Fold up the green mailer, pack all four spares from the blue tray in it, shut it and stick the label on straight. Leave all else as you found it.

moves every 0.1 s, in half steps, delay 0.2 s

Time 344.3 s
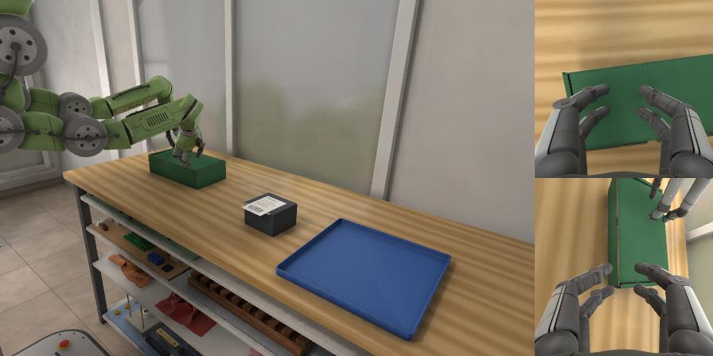C522 R429594542485578561553454571030t519477646i518523647m482522647r482477647e384554449 L410598591521596520569500428035t519526647i518474647m482473647r482527647e337553529

R557492455510506482500 L462470547501538496500t500498500i500503500m500503500r500497500
R557494455509506480500 L460482548501538496500t500497501i500503501m500503501r500497501
R555496453509506480500 L459486544500538494500t500499500i500502500m500502500r500498500
R555496451510506479500 L453488538500540494500t500488496i500518493m500518493r500482493
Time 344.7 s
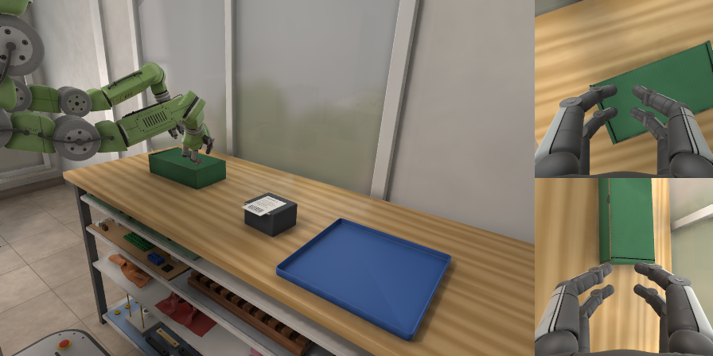C522 R441591533497575567550443566030t519477646i518523647m482522647r482477647e383555444 L403589599528595515549499413021t519519646i518482646m482483646r482518646e334549535

R552496448510508479500 L448488532501540496500t500497499i500504499m500504499r500496499
R550498445510508479500 L442488530501538496500t500494498i500509497m500508497r500491497
R547500442511508477500 L441488528501538496500t500506503i500490504m500490504r500509504
R544502442511508477500 L439490527501538496500m500491503
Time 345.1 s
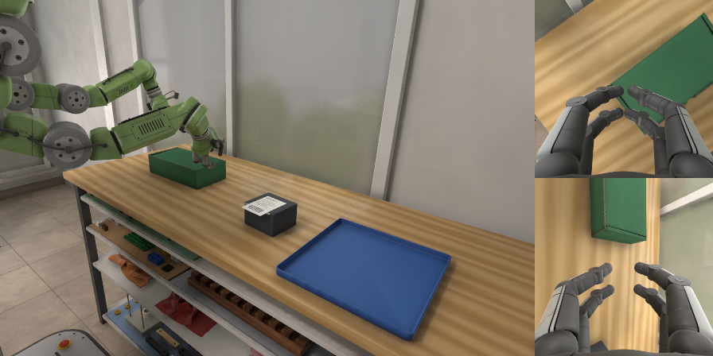C522 R453590522511569571543432559030t519477646i518523647m482522647r482477647e381558439 L394587607534594506522498402007t519513644i518491643m482491643r482510643e328547542

R541506442511508477500 L435494523500540497500
R538508442511508477500 L431496518500540497500r500504501
R534510441510508476500 L426496517501538496500
R531510441511508475500 L422498515501538496500
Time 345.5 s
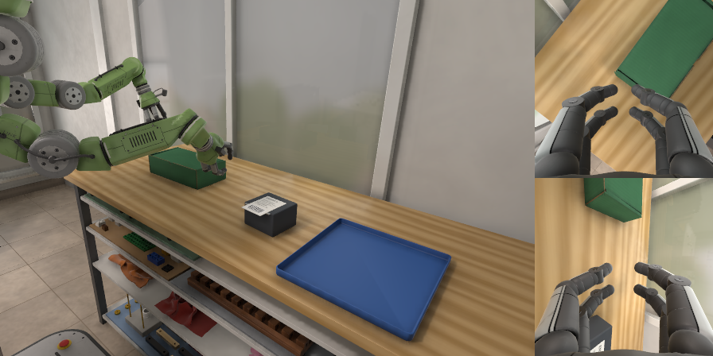C522 R463590510525560576534421551030t519477646i518523647m482522647r482477647e376562434 L381585613537593496494499400019t519518647i518483646m482483646r482517646e321545549

R527512439513508476500 L422498513501538496500
R518508453509506483500 L439498510500530497500
R509504477 L469498503
R503500494501502499500 L493498499500504500500
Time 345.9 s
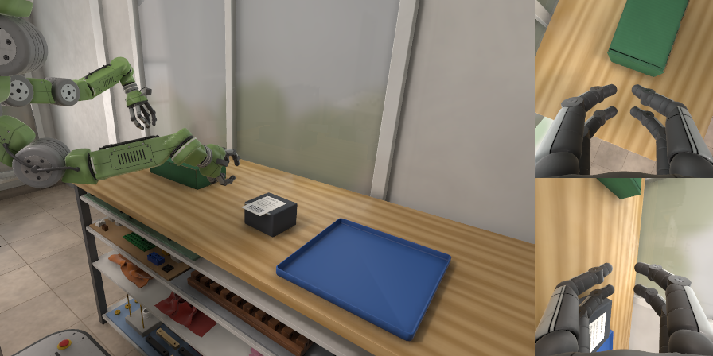C522 R469593498539549578523413543030t519477646i518523647m482522647r482477647e371567431 L365585616538591487467500406020t519518647i518482647m482483646r482518647e314543553

hold
hold
R499500499
hold
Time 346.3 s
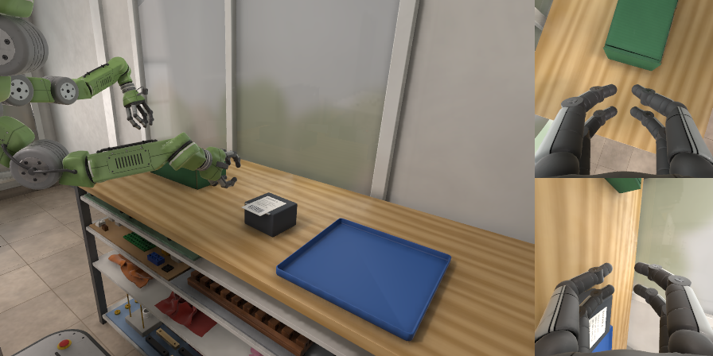C522 R470593497541547578522412542030t519477646i518523647m482522647r482477647e369568431 L363585616538591485463500407020t519518647i518482647m482483646r482518647e312542555

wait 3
B500500496
B500500483
B499500465
L500498497 B499500449
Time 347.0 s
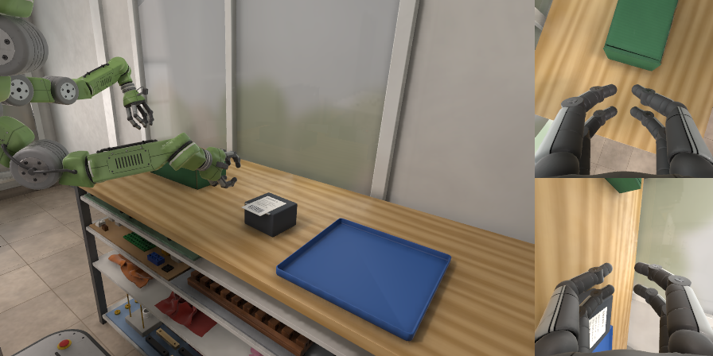C522 R470593496541547578522412542030t519477646i518523647m482522647r482477647e369568431 L364585616538591485463500407020t519518647i518482647m482483646r482518647e312542555

B499500440
B499500439
B498500446
B499500460
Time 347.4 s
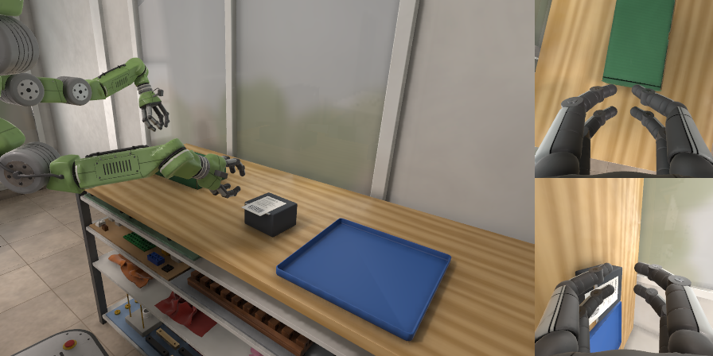C522 R476593475551547572527412539030t519477646i518523647m482522647r482477647e367568423 L386585608536591480451500413020t519518647i518482647m482483646r482518647e327542554

B500500479
hold
hold
hold
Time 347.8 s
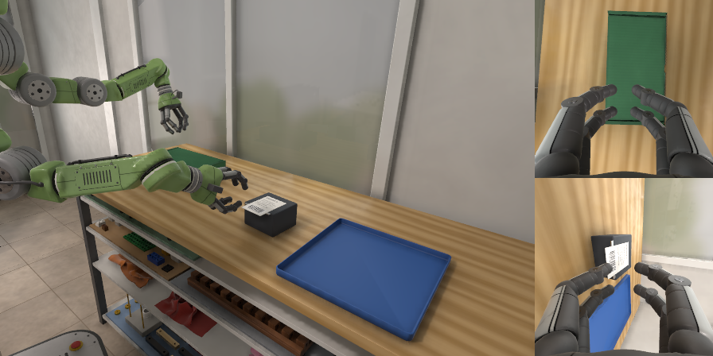C522 R478593454559547565532412535030t519477646i518523647m482522647r482477647e364568417 L405584597533591476440500420020t519518647i518482647m482483646r482518647e340542551

hold
hold
R507526504510500493500
R514554511518502484500
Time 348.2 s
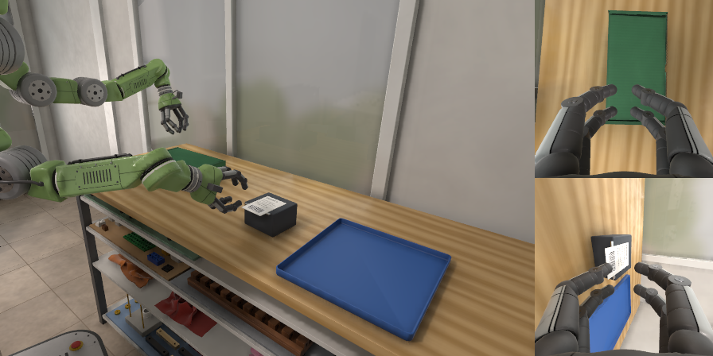C522 R478593455559547565531412535030t519477646i518523647m482522647r482477647e364568417 L405585598533591476441500420020t519518647i518482647m482483646r482518647e340542551

R518570513521502482500
R521566513521502482500
R527556521520502483500
R531544528516502484500
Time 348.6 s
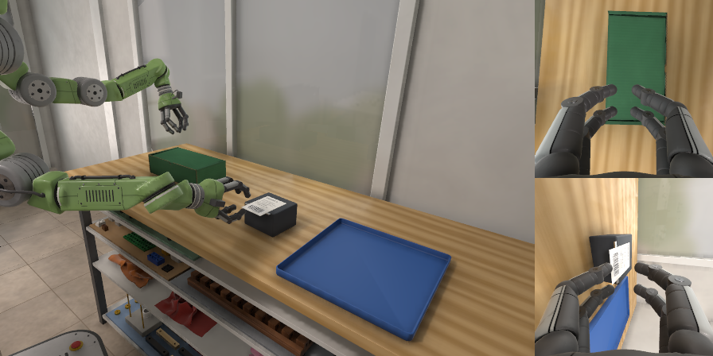C522 R481602457563535569524407526030t519477646i518523647m482522647r482477647e364573417 L405585598533591476441500420020t519518647i518482647m482483646r482518647e340542551

R525524526509502492500
R514508517503502497500
R510498513
R508498511
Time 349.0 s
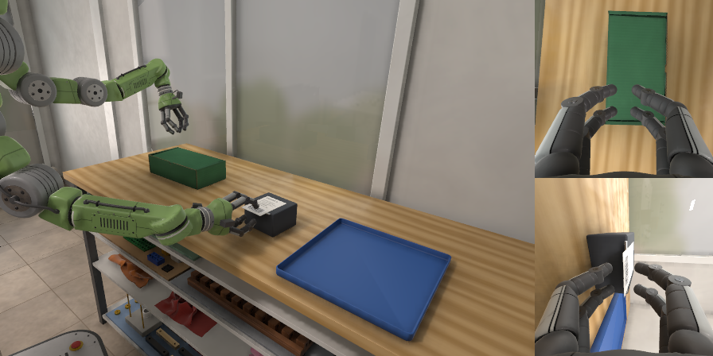C522 R487611463567521572514402515030t519477646i518523647m482522647r482477647e371578417 L405585598533591476441500420020t519518647i518482647m482483646r482518647e340542551

hold
hold
hold
hold
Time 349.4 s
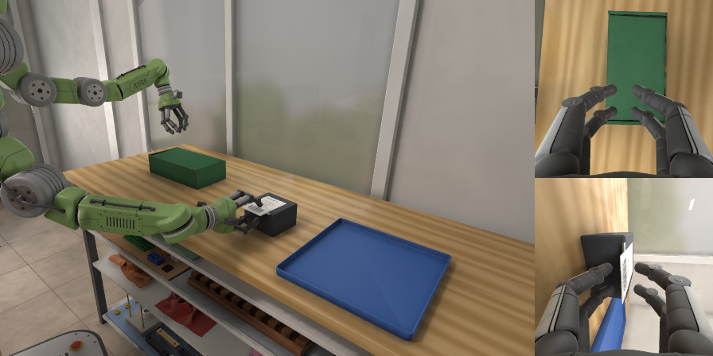C522 R489611465567521571514402515030t519477646i518523647m482522647r482477647e372578417 L405585598533591476441500420020t519518647i518482647m482483646r482518647e340542551

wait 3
Rt500504500i500495500m500495500r500505500
hold
Rt500504500i500495500m500495500r500505500
Rt500504500i500495500m500495500r500505500
Rt500504500i500495500m500495500r500505500
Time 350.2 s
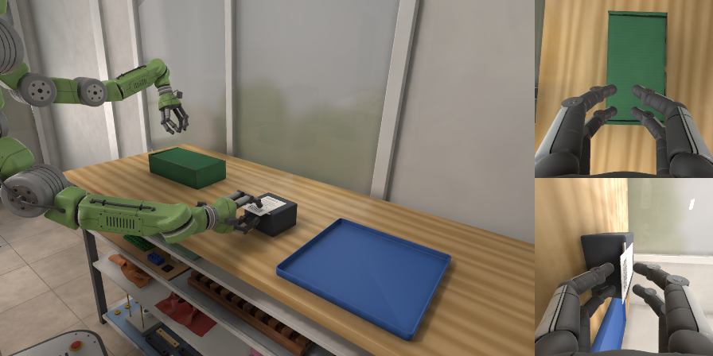C522 R489611465567521571514402515023t519480646i518519647m482519647r482481647e372578417 L405585598533591476441500420020t519518647i518482647m482483646r482518647e340542551

Rt500504500i500495500m500495500r500505500
Rt500504500i500495500m500495500r500505500
Rt500504500i500495500m500495500r500505500
Rt500504500i500495500m500495500r500505500
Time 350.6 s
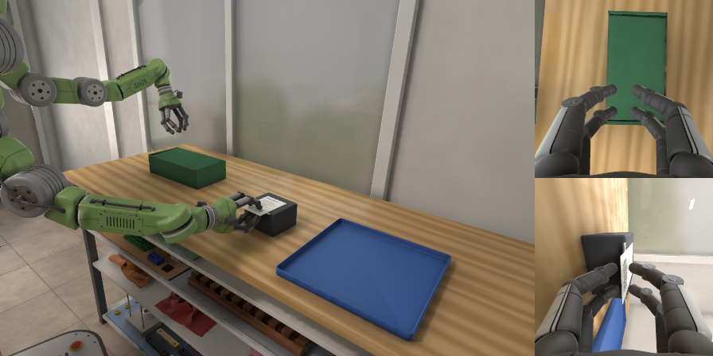C522 R489611465567521571514402515014t519485646i518514647m482514647r482486647e372578417 L405585598533591476441500420020t519518647i518482647m482483646r482518647e340542551

Rt500504500i500495500m500495500r500505500
Rt500504500i500495500m500495500r500505500
Rt500504500i500495500m500496500r500505500
Rt500504500i500499499m500499499
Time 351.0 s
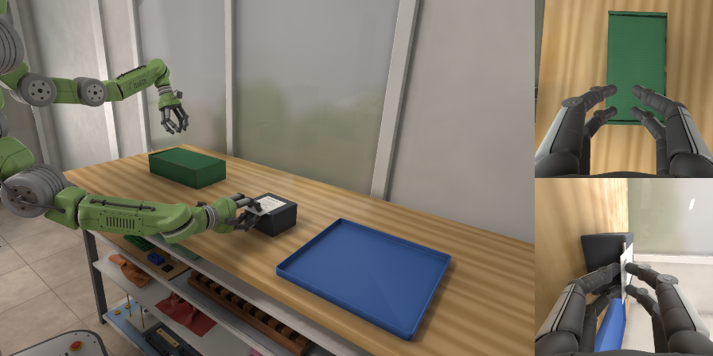C522 R489611465567521571514402515003t519490646i518509647m482508647r482491647e372578417 L405585598533591476441500420020t519518647i518482647m482483646r482518647e340542551

R499498499t500503499i500493497m500493497r500507497
Rt500511494i500481490m500480490r500519490
Rt500518490i500470482m500469482r500529482
Rt500519488i500468479m500467478r500532478
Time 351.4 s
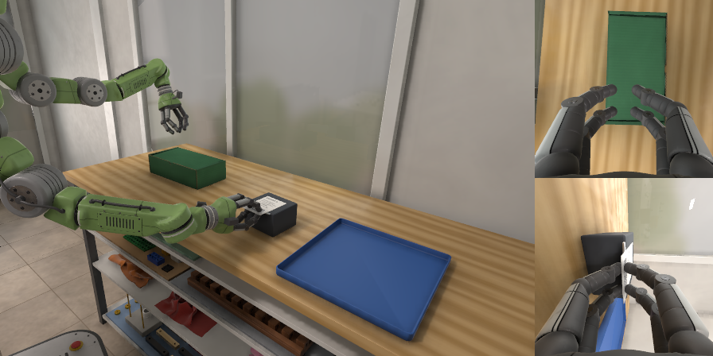C522 R489610465567521571514402515000t519493647i518507647m482508647r482493648e372578417 L405585598533591476441500420020t519518647i518482647m482483646r482518647e340542551

Ri500469480m500468480r500532479
Rm500469480
Rr500531480
hold
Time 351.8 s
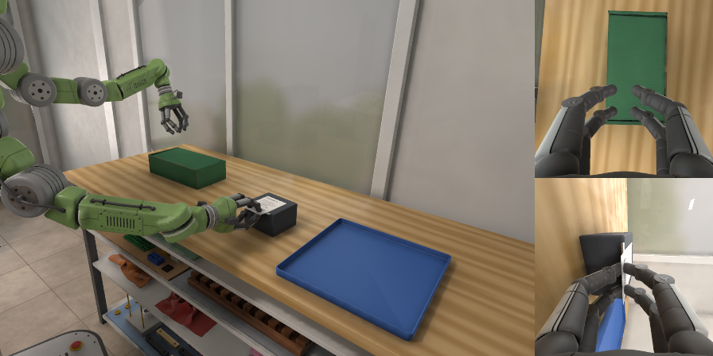C522 R489610465567521571514402515000t519495645i518505646m482505646r482495646e372578417 L405585598533591476441500420020t519518647i518482647m482483646r482518647e340542551

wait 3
R496484496
R494468494
R492458491499500501500
R490456490497500503500
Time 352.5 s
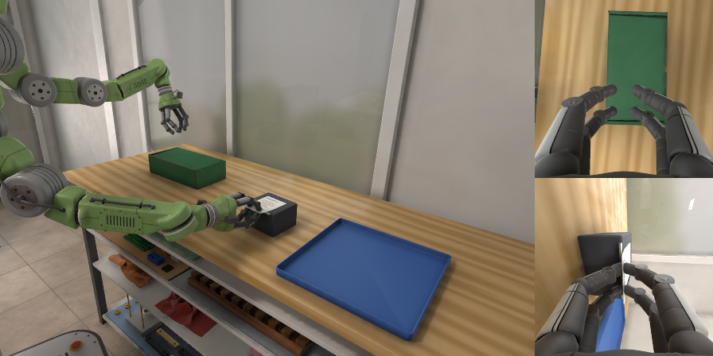C522 R489608465567521571514402515000t519495645i518505646m482505646r482495646e372578417 L405585598533591476441500420020t519518647i518482647m482483646r482518647e340542551

R490456490496500504500
R492454491494500506500
R491440508489498508500
R490426530486498511500
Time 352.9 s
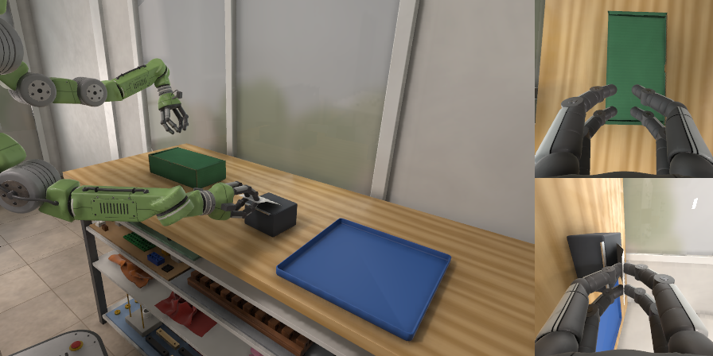C522 R487600463566525571517403518000t519495645i518505646m482505646r482495646e369575417 L405585598533591476441500420020t519518647i518482647m482483646r482518647e340542551

R490440564489498511500
R493466592494498506500
R490482606497496503500e518482516 Le501500501
R486486607 L500498497
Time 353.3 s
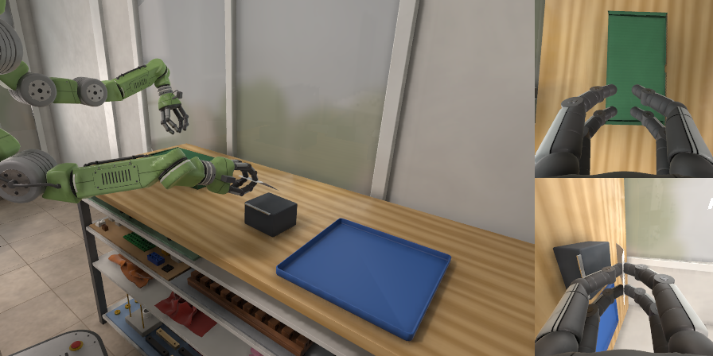C522 R485587475563535569524406526000t519495645i518505646m482505646r482495646e370569419 L405585598533591476441500420020t519518647i518482647m482483646r482518647e340542551

R479488606499498501500 L500498497
R470490603499498501500
R464490600499496501500
R459490600
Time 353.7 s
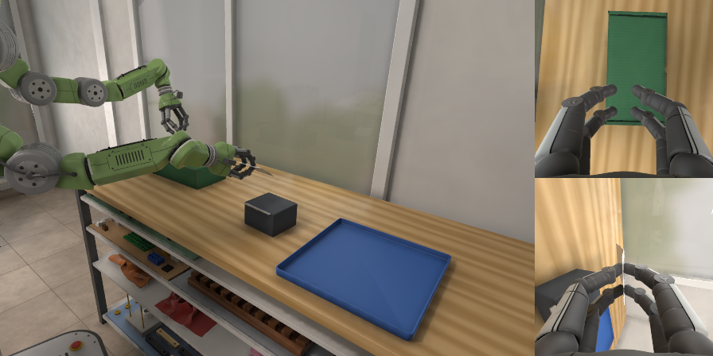C522 R483586495562537569525407528000t519495645i518505646m482505646r482495646e372567421 L405585598533591476441500420020t519518647i518482647m482483646r482518647e340542551

R453492597499496501500
R447494595 L500498497
R442496592499498501500
R435500588499496501500
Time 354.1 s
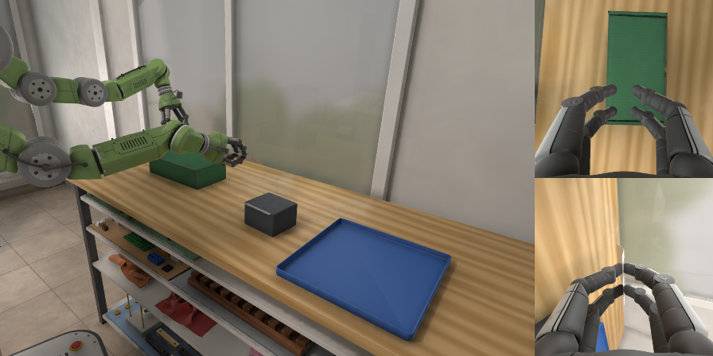C522 R474584517560539570525408530000t519495645i518505646m482505646r482495646e374565426 L405585598533591476441500420020t519518647i518482647m482483646r482518647e340542551

R431498583499496501500
R426500579
R423500576499498501500
R419502572499496501500
